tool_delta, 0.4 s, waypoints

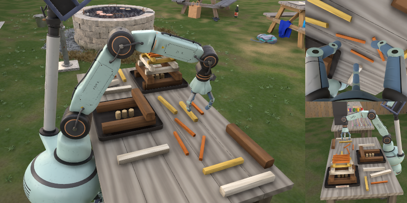R 215 598 970, -5 99 15, 22 15 -96, 82, tips 0 -49 147, 43 25 147, -42 24 147. Base. Camera 763, 1 52 86, 100 -2 0

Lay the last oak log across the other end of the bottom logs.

R559548500505511557501t500500500i500500500m500500500 B500500500
